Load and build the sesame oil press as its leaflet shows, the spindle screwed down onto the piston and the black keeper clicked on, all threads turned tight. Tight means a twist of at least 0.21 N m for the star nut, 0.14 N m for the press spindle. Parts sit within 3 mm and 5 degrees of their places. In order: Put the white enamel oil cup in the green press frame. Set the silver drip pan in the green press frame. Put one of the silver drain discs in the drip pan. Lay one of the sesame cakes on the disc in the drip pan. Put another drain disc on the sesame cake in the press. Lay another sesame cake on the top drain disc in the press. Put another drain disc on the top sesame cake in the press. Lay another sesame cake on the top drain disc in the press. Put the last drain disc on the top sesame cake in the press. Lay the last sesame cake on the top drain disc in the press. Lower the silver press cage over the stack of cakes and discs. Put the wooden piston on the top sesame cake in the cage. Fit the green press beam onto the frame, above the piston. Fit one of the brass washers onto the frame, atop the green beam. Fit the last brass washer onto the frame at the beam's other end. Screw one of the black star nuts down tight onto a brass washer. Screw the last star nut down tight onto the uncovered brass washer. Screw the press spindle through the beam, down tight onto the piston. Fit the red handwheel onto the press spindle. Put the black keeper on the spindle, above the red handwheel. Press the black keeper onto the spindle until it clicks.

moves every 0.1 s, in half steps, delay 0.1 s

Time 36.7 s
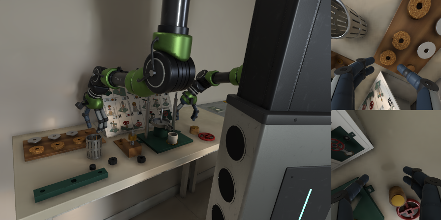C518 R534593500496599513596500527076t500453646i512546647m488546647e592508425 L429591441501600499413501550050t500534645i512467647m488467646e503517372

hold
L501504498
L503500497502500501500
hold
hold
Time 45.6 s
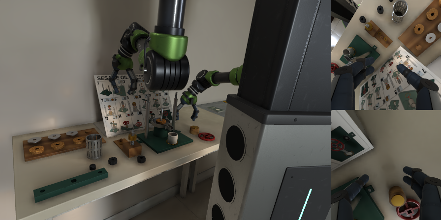C518 R534593500496599513596500527076t500453646i512546647m488546647e592508425 L455551454506600492404508525050t500534646i512467647m488467647e501517376

L383568484503482503500
L388574485505484504500
L392580483505484507500
L395582483505484507500
L397586483506484508500
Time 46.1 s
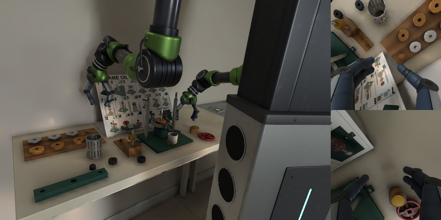C518 R534593500496599513596500527076t500453646i512546647m488546647e592508425 L430566451506600495401507513050t500534646i512467647m488467647e496516381

L399590484506484508500
L403594482506484508500
L409594485506486508500
L419594485505488507500
L439580489
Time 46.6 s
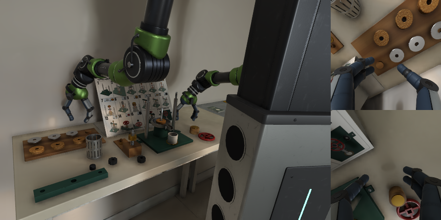C518 R534593500496599513596500527076t500453646i512546647m488546647e592509425 L409585448502600499400502502050t500534646i512467647m488467647e487514387

L461564491502496504500
L483538496
hold
hold
hold
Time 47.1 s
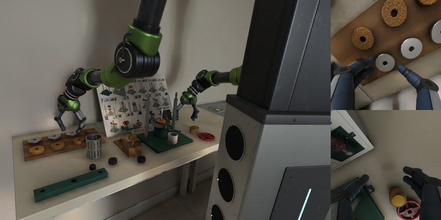C518 R534593500496599513596500527076t500453646i512546647m488546647e592509425 L401596446500600500400501500050t500534646i512467647m488467647e480512392

hold
L501498498
L501502498t500503500i500497500m500497500
L501510498
L503516497
L504520498
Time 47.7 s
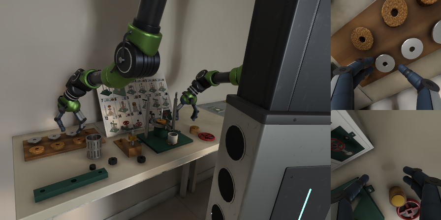C518 R534593500496599513596500527076t500453646i512546647m488546647e592509425 L401597446500600500400500500054t500536646i512465647m488465647e480512392

L504518498
hold
hold
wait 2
L501500498t500495500i500505500m500505500
L501502498
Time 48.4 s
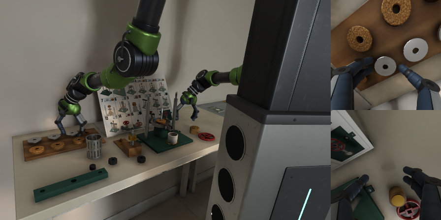C518 R534593500496599513596500527076t500453646i512546647m488546647e592509425 L402600446500600500400500500055t500537646i512464647m488465647e479512393

Lt500495500i500505500m500505500
Lt500495500i500506500m500505500
Lt500495500m500505500
Li500506500
Lt500497499i500502499m500502499
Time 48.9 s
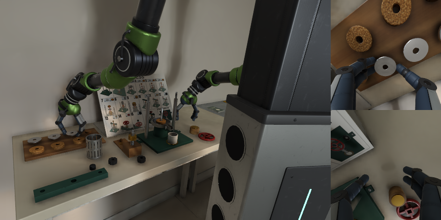C518 R534593500496599513596500527076t500453646i512546647m488546647e592508425 L402600446500600500400500500042t500530646i512470647m488471647e479512393

Lt500494498i500504499m500504499
Lt500492498i500505499m500505499
hold
Li500507499m500506499
L503494497
L504478498
L511460499
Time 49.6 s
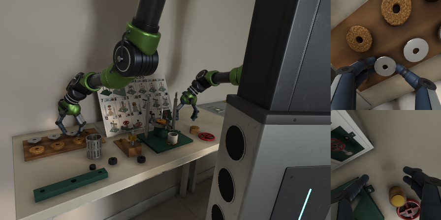C518 R534593500496599513596500527076t500453646i512546647m488546647e592509425 L402600446500600500400500500040t500529645i512471647m488472647e479512393

L537440505
L568428509500502500500
L597424515500504500500
L612426518500506500500
L621432520500506500500
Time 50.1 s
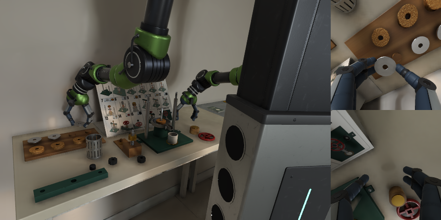C518 R534593500496599513596500527076t500453646i512546647m488546647e592509425 L413587448500600500400500501040t500529645i512471647m488472647e488514387

L624436522500506500500
L623438527
L621436532498504499500
L620436537500506497500
L619436541500506497500
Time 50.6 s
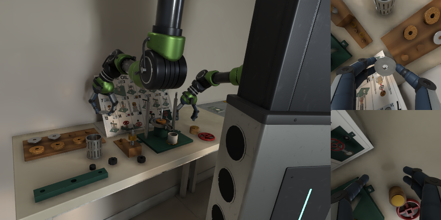C518 R534593500496599513596500527076t500453646i512546647m488546647e592508425 L439574454499600500400499505040t500529645i512471647m488472647e499516378

L621438542500506497500
L625444541500504500500
L630456535500506500500
L636470527
L638486518500506497500
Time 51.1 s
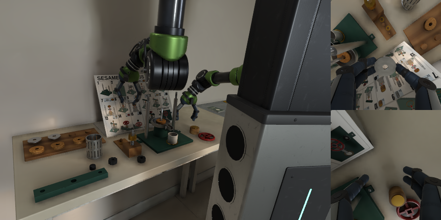C518 R534593500496599513596500527076t500453646i512546647m488546647e592508425 L464562462499600500400499509040t500529645i512471647m488472647e501517377

L639496511501506498500
L638508505
L632516500501504498500
L606524497
L577526498
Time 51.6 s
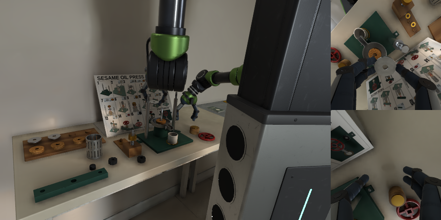C518 R534593500496599513596500527076t500453646i512546647m488546647e592508425 L493563464499600501401499512040t500529645i512471647m488472647e502517376

L543520499
L520512498498500499500
hold
L501500498
hold
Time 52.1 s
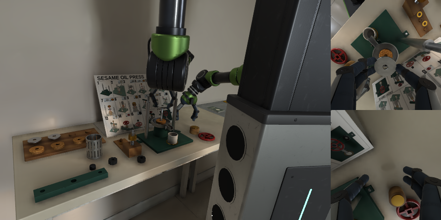C518 R534593500496599513596500527076t500453646i512546647m488546647e592508425 L500566464500600500401500513040t500529645i512471647m488472647e503517377

hold
L500502500
L500506500501500498500
L500512500
L500518500
L500530500
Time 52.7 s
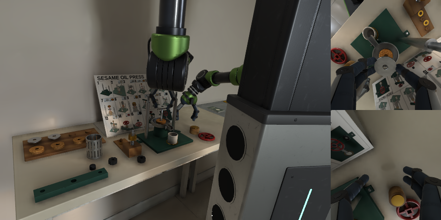C518 R534593500496599513596500527076t500453646i512546647m488546647e592508425 L500567464500600500401500513040t500529645i512471647m488472647e503517377

L501542498
L500556497
L501566498
L501560498
L501544498
